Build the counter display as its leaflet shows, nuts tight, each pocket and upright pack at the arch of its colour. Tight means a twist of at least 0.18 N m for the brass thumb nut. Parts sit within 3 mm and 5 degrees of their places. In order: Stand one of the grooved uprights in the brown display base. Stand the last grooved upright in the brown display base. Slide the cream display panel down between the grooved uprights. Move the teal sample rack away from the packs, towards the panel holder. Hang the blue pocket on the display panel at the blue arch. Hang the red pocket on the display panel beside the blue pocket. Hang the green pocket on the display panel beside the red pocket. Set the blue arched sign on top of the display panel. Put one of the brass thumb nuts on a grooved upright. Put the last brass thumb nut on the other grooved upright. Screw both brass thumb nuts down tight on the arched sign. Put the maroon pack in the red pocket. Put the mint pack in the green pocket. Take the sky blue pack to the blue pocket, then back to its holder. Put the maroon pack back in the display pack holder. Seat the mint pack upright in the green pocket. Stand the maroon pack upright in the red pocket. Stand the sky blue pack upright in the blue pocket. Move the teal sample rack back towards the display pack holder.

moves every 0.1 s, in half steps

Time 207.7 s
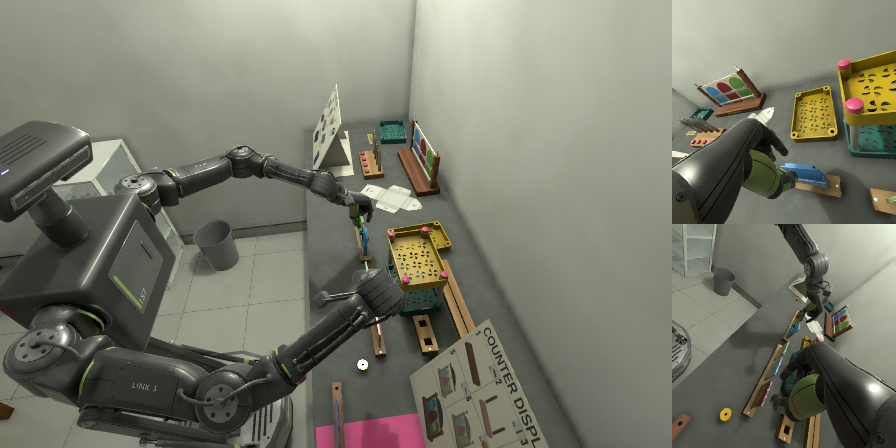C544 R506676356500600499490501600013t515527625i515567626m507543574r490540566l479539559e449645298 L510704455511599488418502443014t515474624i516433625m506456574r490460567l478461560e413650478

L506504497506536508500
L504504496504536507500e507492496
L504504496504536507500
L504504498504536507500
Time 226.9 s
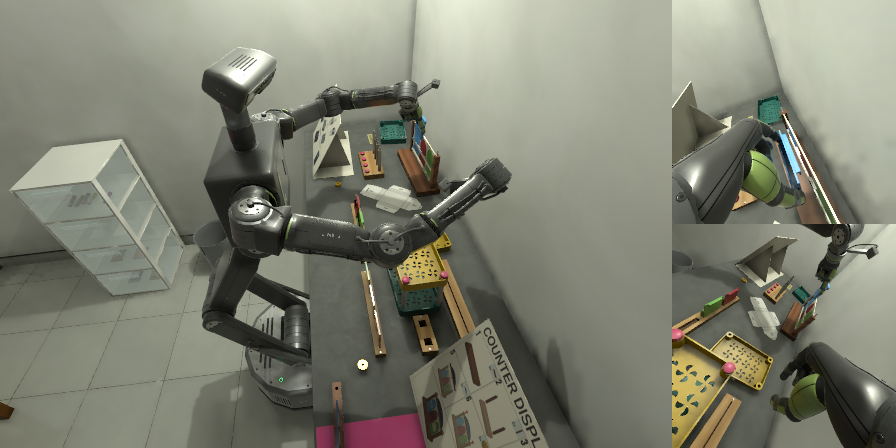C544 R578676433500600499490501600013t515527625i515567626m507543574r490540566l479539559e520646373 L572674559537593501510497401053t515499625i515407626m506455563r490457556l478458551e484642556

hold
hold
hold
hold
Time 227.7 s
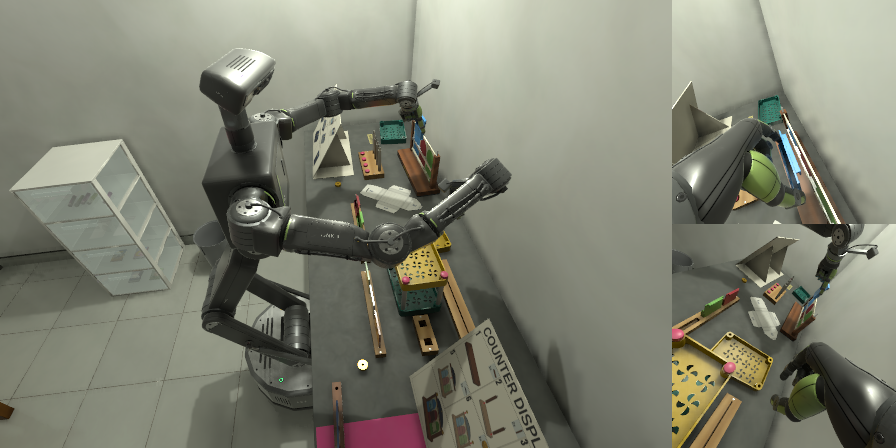C544 R578676433501600499490501600013t515527625i515567626m507543574r490540566l479539559e520645374 L572674559537593501510497401053t515499625i515407626m506455563r490457556l478458551e485642556

hold
Le504486498
Lt499492501e501474501
Le500464503
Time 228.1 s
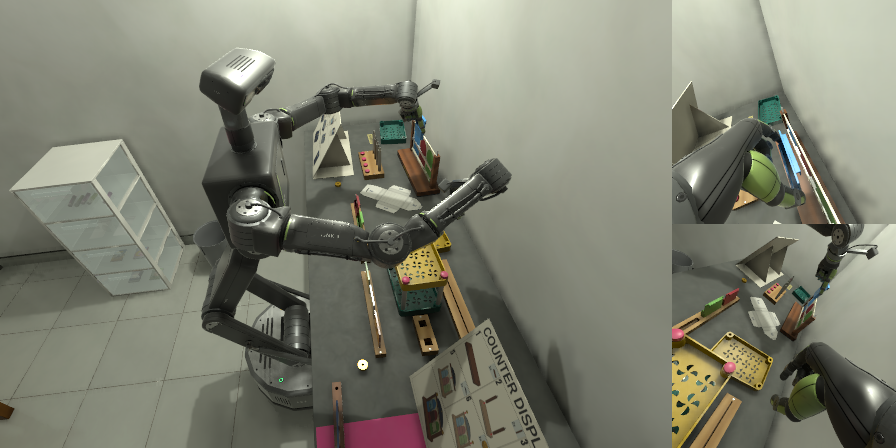C544 R578676433500600499490501600013t515527625i515567626m507543574r490540566l479539559e520645374 L572674559537593501510497401053t515499625i515407626m506455563r490457556l478458551e484639556

Le500464503
Re502496504 Le501462499
Le504458496
Le501460496
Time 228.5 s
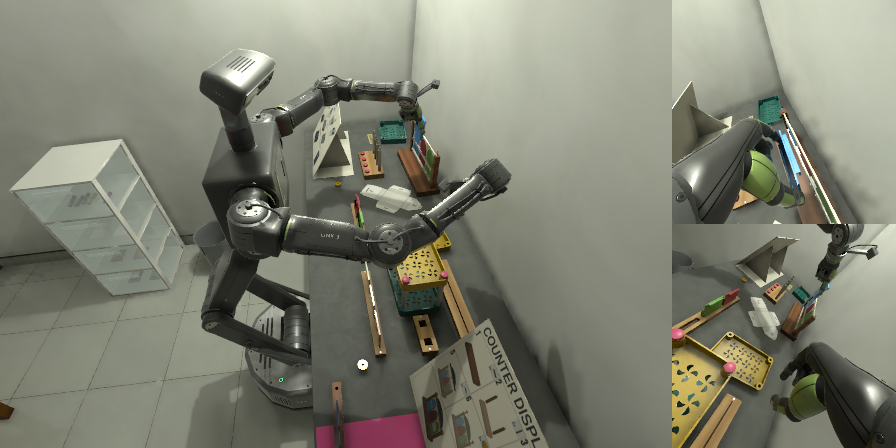C544 R578676433500600499490501600013t515527625i515567626m507543574r490540566l479539559e520645374 L572674559537593501510497401053t514499625i515407626m506455563r490457556l478458551e484631557

Le504460493
Le501464493
Le504464490
L497496497e504470490
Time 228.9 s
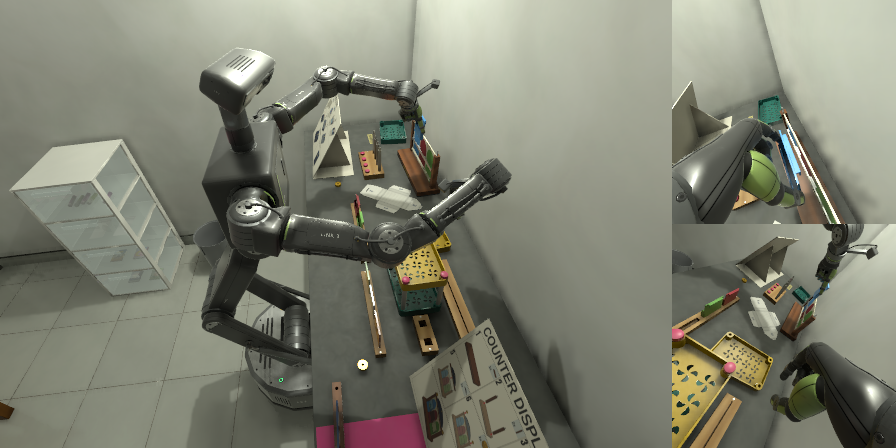C544 R578676433500600499490501600013t515527625i515567626m507543574r490540566l479539559e520645374 L572674559538593501510497401053t514499625i515407626m506455563r490457556l478458551e483622556

hold
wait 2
Lt501492500i500507500
hold
R494498500501502499500 L497502503
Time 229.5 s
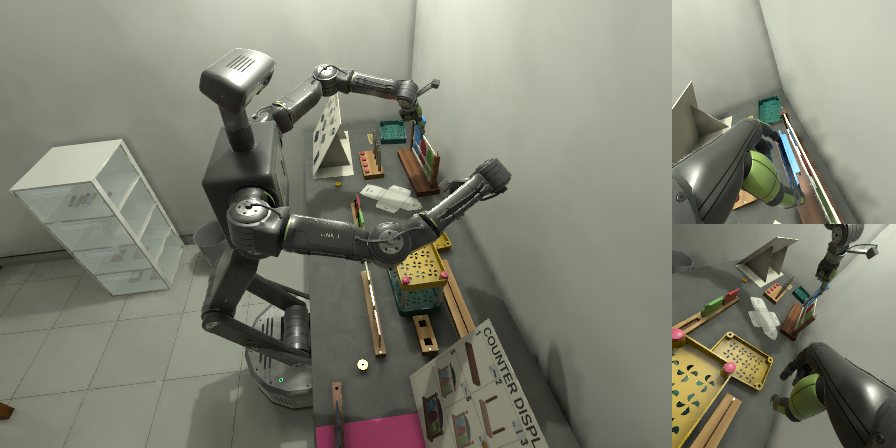C544 R578676433500600499490501600013t515527625i515567626m507543574r490540566l479539559e520645374 L572674559537593501510497401053t515499625i515406625m506455563r490457556l478458551e483620556

R490496504503506497500 L496512510
R483494512506514497500 L492530523
R474492522510522496500 L491550536499498501500
R465490528513528493500 L490566548
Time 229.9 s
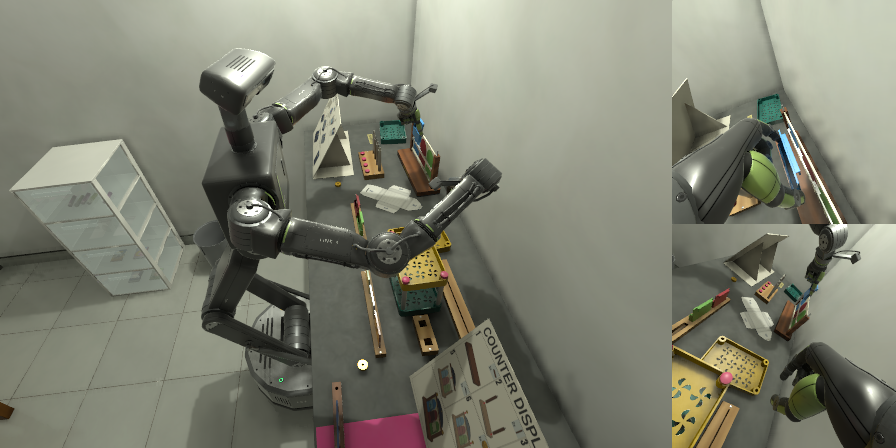C544 R575676436503600503500497600013t515527625i515567626m507543574r490540566l479539559e518649369 L571681564537593501511496401053t515499625i515406625m506455563r490457556l478458551e482624557

R464488529514530491500 L490572554e495530509
R463490531514532491500 L489574555499500501500
R463490531514532491500 L489574555499498501500
R461490532513532493500 L487574554499498501500
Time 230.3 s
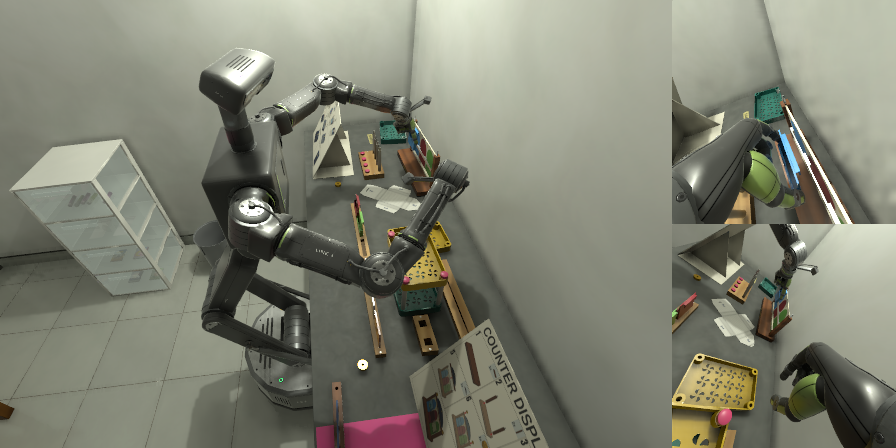C544 R568674443512599511523487596013t515527625i515567626m507543574r490540566l479539559e514654360 L569698576536593500512495401053t515499625i515406625m506455563r490457556l478458551e481631559

R463490533514532494500 L489570550
R463490533515532493500 L491556541500498500500
R463490531514532491500 L494536527
R461488532514532491500 L496518513500500500500
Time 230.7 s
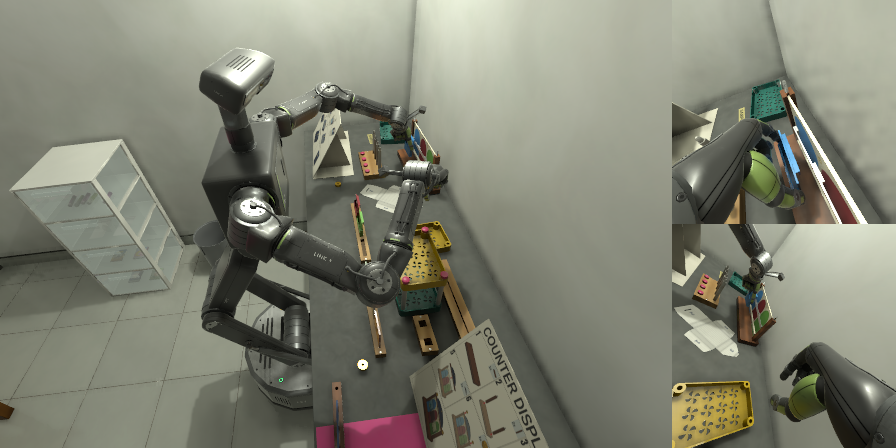C544 R560672451521596516544475586013t515527625i515567626m507543574r490540566l479539559e512658357 L567711586535594500513495401053t515499625i515406625m506455563r490457556l478458551e481638559

R461488532515532493500 L497504503
R463490533515532493500
R463490533514532491500
R461490535514532491500
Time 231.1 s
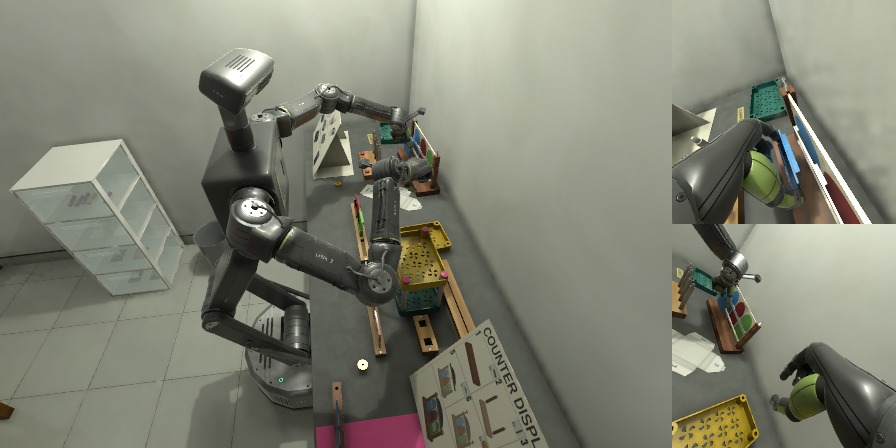C544 R553669459532592521561463570013t515527625i515567626m507543574r490540566l479539559e512663362 L567712587535594499512495401053t515499625i515406625m506455563r490457556l478458551e481639559

R465490533513532493500
R464488535513532493500
R463488533512532490500
R464490532512532490500
